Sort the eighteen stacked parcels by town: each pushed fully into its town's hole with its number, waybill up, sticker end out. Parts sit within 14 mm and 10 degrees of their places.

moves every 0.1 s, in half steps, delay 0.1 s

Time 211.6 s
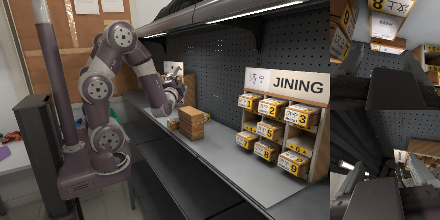C518 R516534466536468588539591517091e467492400 L518576499559575529454501589084e429490478

R452524575473484448500 L521378553507486472500
R443530583470480434500 L523380553507486472500
R438532586473478424500 L527378550505488469500
R437534582478476421500 L530382542503492469500
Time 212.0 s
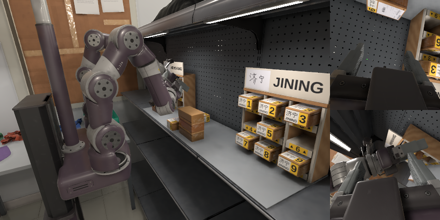C518 R505540483511475596575566508091e471495407 L523551510571560538447508584084e420487478

R436536576481476416500 L530388531503498469500
R439536569489476415500 L523412518502502475500
R440536565495474414500 L516438507501504482500
R445536558499474413500 L508468501500502490500
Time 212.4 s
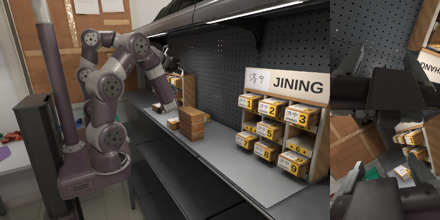C518 R492548499481486597597510520091e475500416 L529532515580546539450517585084e417487478

R450538553505476412500
R462538549509476411500 L498496498
R471540544513476410500
R483542540517476410500
